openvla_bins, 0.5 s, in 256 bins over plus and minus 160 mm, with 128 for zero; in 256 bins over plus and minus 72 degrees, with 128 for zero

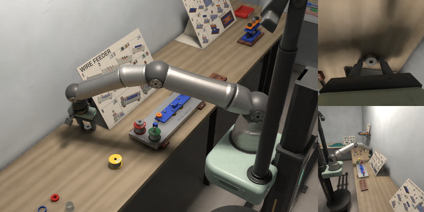R -309 87 1775, 8 62 78, -94 -21 27, 50. Base. Camera 1201, 0 -78 -63

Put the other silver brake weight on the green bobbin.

128 129 128 129 128 128 1 128 128 128
